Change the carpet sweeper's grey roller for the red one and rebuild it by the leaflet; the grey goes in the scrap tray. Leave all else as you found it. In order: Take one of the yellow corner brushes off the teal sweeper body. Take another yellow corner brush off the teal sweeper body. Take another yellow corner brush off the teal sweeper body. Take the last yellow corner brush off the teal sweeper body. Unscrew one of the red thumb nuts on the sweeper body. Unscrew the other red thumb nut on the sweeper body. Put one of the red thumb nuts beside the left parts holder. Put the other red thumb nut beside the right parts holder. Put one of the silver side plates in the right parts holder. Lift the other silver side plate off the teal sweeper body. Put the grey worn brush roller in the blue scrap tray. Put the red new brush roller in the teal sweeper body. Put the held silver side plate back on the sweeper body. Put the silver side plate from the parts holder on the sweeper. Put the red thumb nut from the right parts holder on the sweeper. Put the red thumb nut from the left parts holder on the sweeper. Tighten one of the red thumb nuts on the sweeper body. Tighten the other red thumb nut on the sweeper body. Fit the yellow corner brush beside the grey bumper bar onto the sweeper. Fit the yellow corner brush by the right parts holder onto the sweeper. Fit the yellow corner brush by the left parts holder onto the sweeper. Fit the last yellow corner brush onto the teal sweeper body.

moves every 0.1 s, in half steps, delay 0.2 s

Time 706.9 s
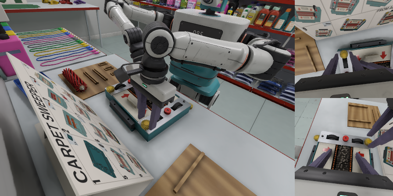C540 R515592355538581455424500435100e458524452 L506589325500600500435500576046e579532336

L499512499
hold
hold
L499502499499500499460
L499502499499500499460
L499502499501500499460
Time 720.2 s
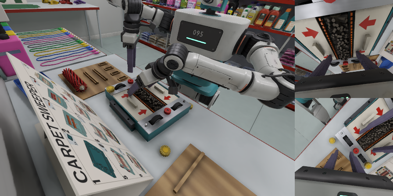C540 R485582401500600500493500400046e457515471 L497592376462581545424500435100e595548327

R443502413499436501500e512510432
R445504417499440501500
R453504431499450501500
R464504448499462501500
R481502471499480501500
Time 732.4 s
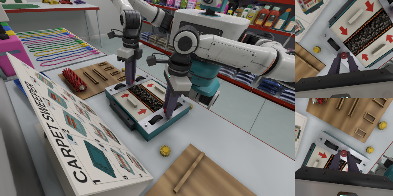C540 R486592389500600499544500590025e462508459 L526592342500600500487500599026e599532326

R501500501500394500500e493514501 L500500500500392500500
R500500500500394500500 L500500500500390500500
R500500500500394500500 L500500500500390500500e501486501
R500500500500394500500 L500500500500390500500
R500500500500394500500 L500500500500390500500
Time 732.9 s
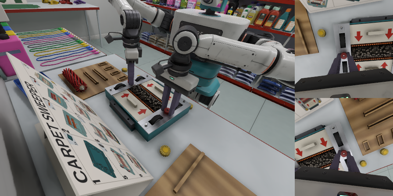C540 R486592389500600500472500596025e461511459 L526592342500600500423500564025e599531326

R501500499500394500500 L500500500500390500500
R501500499500394500500e497508500 L500500500500390500500
R501500499499394501500 L500500500500390500500
R501500499499394501500 L500500500499390501500
R501500499500394500500 L500500500499390501500e503482503
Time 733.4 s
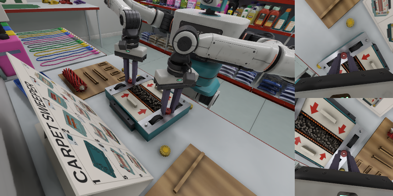C540 R486592389500600500404500528025e459516459 L526592342500600500406500465025e599529326

R503500497500394500500 L500500500500390500500
R503500497500394500500 L500500500500390500500
R504500499500394500500e496510501 L500500500500390500500
R504500499500394500500 L500500500499390501500
R504500499500394500500 L501500501499390501500
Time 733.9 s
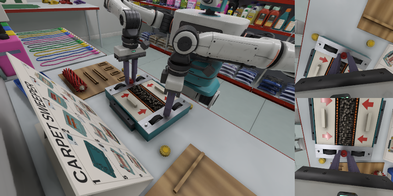C540 R486592389500600500425500434025e458520458 L526592342500600500483500401025e600525327

R504500499499394499500e497510500 L501500501500390500500
R504500499499394499500 L501500501500392500500
R506500500500392500500 L501500501500392500500
R504500501500392500500 L501500501500390500500
R504500501500394500500e499508501 L500500500500390500500e500482506
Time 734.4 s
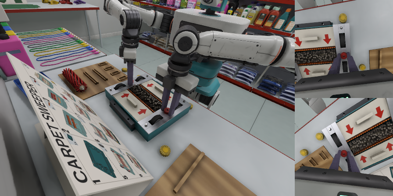C540 R486592389500600500516500401025e457523458 L526592342500600500576500436025e600522328

R504500501500394500500 L500500500500390500500
R504500501500394500500 L500500500500390500500
R503500500500394500500e499506499 L500500500500390500500
R501500501500402500510 L500500500500398500510
R501500501500438500500 L500500500500436500500
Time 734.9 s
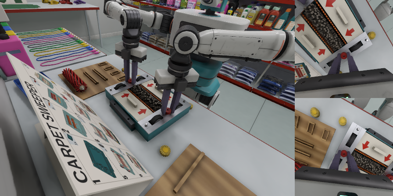C540 R486592389500600500592500461025e456526458 L526592342500600500594500534025e600518329

R501500501500476500500 L500500500500476500500
R501500501500498500500 L500500500500498500500
R500500500500514500500 L500500500500512500500
R500500500500550500500 L500500500500550500500
R500500500500588500500 L500500500500590500500
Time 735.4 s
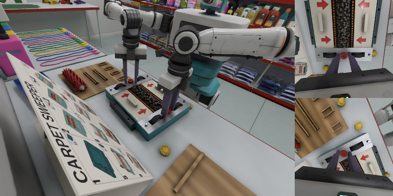C540 R486592389500600500600500508035e456527458 L526592342500600500567500574035e600516329

R500500500500606500500e503488500 L500500500500606500500
R500500500501610499500 L500500500500608500500
R500500500500610500500 L500500500500610500500
R500500500500610500500e503486503 L500500500500610500500e500508497
R500500500499608499500 L501500499500608500500
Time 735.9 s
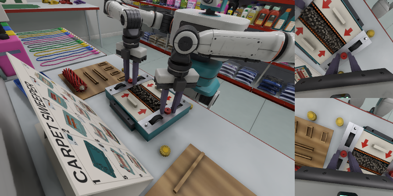C540 R486592389500600500577500436035e456525458 L526592342500600500600500506035e600520328

R500500500499608499500 L500500500500608500500
R500500500500610500500e503486503 L500500500500610500500
R500500500500610500500 L500500500500610500500
R500500500500610500500 L500500500500610500500
R500500500500608500500e503486503 L500500500500608500500
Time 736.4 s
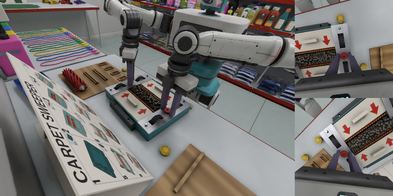C540 R486592389500600500483500401035e457522458 L526592342500600500556500417035e600523327

R500500500500608500500 L500500500500608500500
R500500500500610500500 L500500500500610500500
R499500499499610499500e506484500 L499500501500610500500e499504499
R500500500499608499500 L500500500500608500500
R500498500500608500500 L500500500500608500500
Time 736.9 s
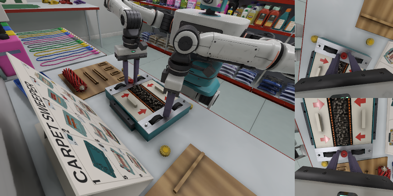C540 R486592389500600500407500464035e458519458 L526592342500600500457500410035e600527327

R500500500500610500500 L500502500501610499500
R500500500500610500500e508480500 L500502500500610497500
R501500501501608499500 L500500500500610500500
R500498500500608500500 L500498500500610500500
R500500500500610500500 L500500500500608500500e500500500
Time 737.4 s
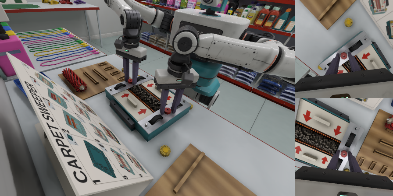C540 R486592389500600500422500563035e459514459 L526592342501600500400501491035e599529326

R500500500500610500500 L499500501500608500500
R500500500500608500500e511476497 L500500500500610500500
R501500499500608500500 L500500500500610500500
R500500500500602500479 L500500500500602500479
R500500500500564500500 L501500499500564500500
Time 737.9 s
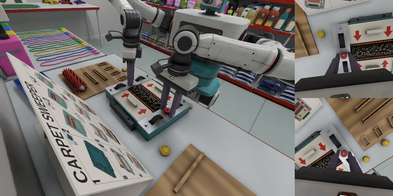C540 R486592389500600500514500599035e462509459 L526592342500600500442500582035e599531326

R500500500500524500500 L500500500500524500500
L500500500
hold
hold
hold
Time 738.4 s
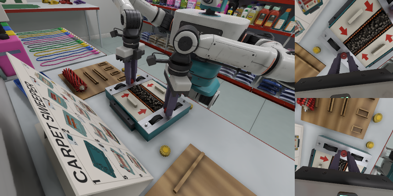C540 R486592389500600500560500580025e463507458 L526592342500600500489500599025e599532326

hold
R500500500500454500500 L500500500500452500500
R500500500500408500500 L500500500500406500500
R500500500500392500500 L500500500500392500500
R500500500500390500500e493516498 L500500500500392500500
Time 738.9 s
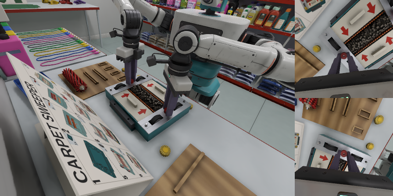C540 R487592389500600500548500588025e463508458 L526592342500600500474500597025e599532326

R500500500500390500500 L500500500500390500500
R499500499500390500500 L500500500500390500500e497486503
R499500499500390500500 L500500500500390500500
R499500499500390500500 L500500500500390500500
R500500497499390501500e496512499 L500500500500390500500
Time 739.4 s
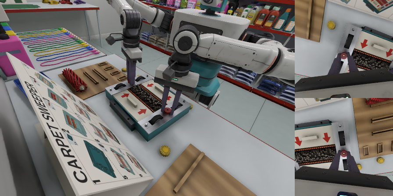C540 R487592389500600500449500586025e460513459 L526592342500600500404500527025e599530326

R500500497499390501500 L500500500500390500500
R500500497499390501500 L500500500500390500500
R500500497500390500500 L500500500500390500500e500486503
R500500497500390500500 L500500500500390500500
R503500497499390499500e497510500 L500500500500390500500
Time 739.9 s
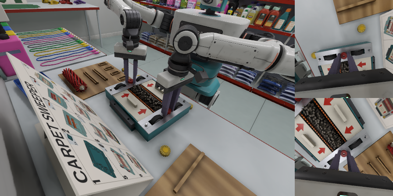C540 R486592389500600500400500499025e458518459 L526591342500600500428500430025e600528327

R503500497499390499500 L500500500500390500500
R503500497499390499500 L500500500500390500500
R503500497499390499500 L500500500500390500500
R503500497499390499500e497510500 L500500500500390500500
R504500499499390499500 L500500500500390500500
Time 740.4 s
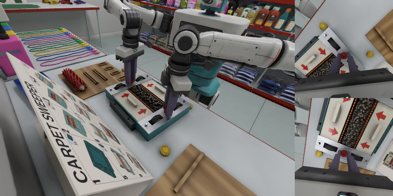C540 R486591389500600500450500413025e457521458 L526591342500600500524500403025e600525327

R504500499499390499500 L500500500500390500500e501482504
R503500500499390499500 L500500500500390500500
R503500500500390500500 L500500500500390500500
R503500500500390500500e500506497 L500500500500390500500
R503500500500390500500 L500500500500392500500
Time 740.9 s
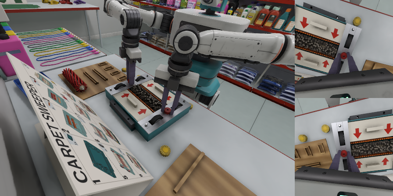C540 R486591389500600500550500413025e457525458 L526591342500600500596500472025e600521328

R503500500500390500500 L500500500500390500500
R501500501500396500510 L500500500500398500510
R501500501500434500500 L500500500500436500500
L500500500500476500500
L500500500500498500500
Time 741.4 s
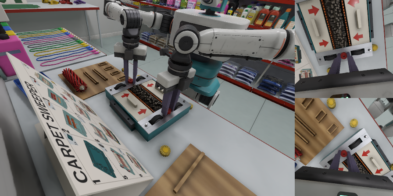C540 R486591389500600499600500498025e456528458 L526591342500600500574500567025e600518329

R500500500500512500500e501492499 L500500500500512500500e497494503
R500500500500550500500 L500500500500550500500
R500500500500590500500 L500500500500590500500
R500500500500606500500e503488500 L500500500500606500500
R500500500500608500500 L500500500500608500500
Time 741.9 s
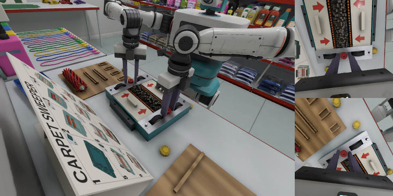C540 R486591389500600500600500491035e456527458 L526591342500600500578500562035e600517329

R500500500500610500500 L501500499500610500500
R500500500501610499500e503488500 L500500500500610500500
R500500500499610499500 L499500499500610500500
R500500500500610500500 L500500500500610500500
R500500500500608500500e503486500 L500500500500608500500e499506499
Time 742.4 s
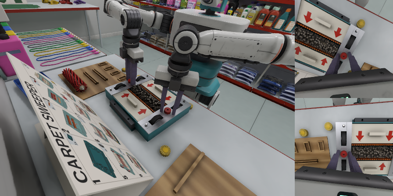C540 R486591389500600500544500410035e457524458 L526591342500600500594500465035e600522328

R501500499500608500500 L500500500500608500500
R500500500500610500500 L500500500500610500500
R500500500499610499500 L500502500500610500500
R500500500499608499500e504484504 L500500500500608500500
R500500500500608500500 L500500500500608500500
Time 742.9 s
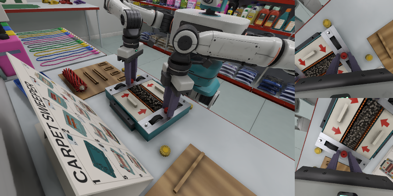C540 R486592389500600500445500417035e457521458 L526591342500600500517500402035e599525327

R500498500500610500500 L500500500500610500500
R500500500500610500500 L500500500500610500500
R500500500500610500500e506482500 L500500500501610499500e499504499
R500500500500608500500 L500500500501608499500
R500500500500608500500 L500500500500608500500
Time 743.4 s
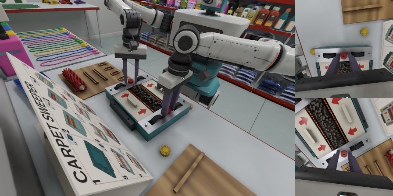C540 R486591389500600500400500505035e458518459 L526591342500600500424500435035e600528326

R500500500500610500500e508482500 L500500500500610500500
R500500500500610500500 L500500500500610500500
R500500500500608500500 L500500500500608500500
R500500500500608500500 L500500500500608500500
R500500500500610500500e510476499 L500500500500610500500e499500501
